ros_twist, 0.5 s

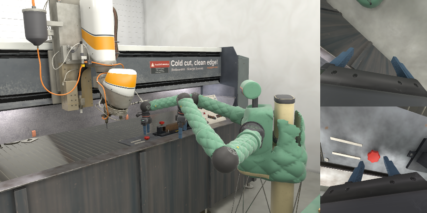R 883 -63 66, 0 0 -100, -4 -100 0, 56. L 478 373 194, 10 -18 -98, 1 98 -18, 110. Base. Camera 90 1971 613, 31 -94 -15, -95 -31 -3

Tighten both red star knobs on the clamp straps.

right_twist: {linear: {x: -0.001, y: 0.002, z: -0.087}, angular: {x: 0.00, y: 0.00, z: 0.00}}
right_gripper: {position: 0.056}
left_twist: {linear: {x: 0.001, y: 0.000, z: 0.000}, angular: {x: 0.00, y: 0.00, z: 0.00}}
left_gripper: {position: 0.110}
cmd_vel: {linear: {x: 0.000, y: 0.000}, angular: {z: 0.000}}
